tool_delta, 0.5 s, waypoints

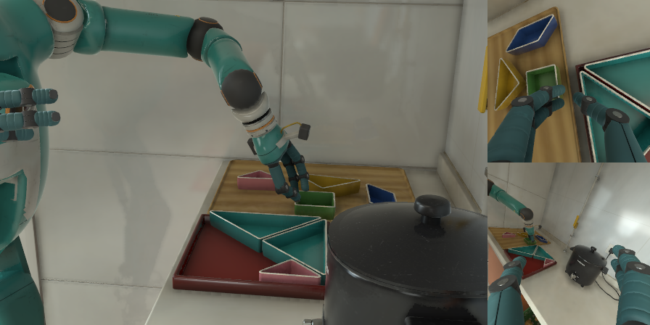R -235 183 672, 87 7 48, 46 -42 -78, 126, tips 0 -75 146, 12 74 147, -12 74 147. L 109 439 1129, 47 87 14, -30 31 -90, 12, tips 0 15 145, 12 -13 147, -12 -14 146. Base. Camera 521, 0 32 95, 100 -1 0

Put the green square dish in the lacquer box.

R500500500 L514470534502499479501t500500500i500500500m500500500 B500500500
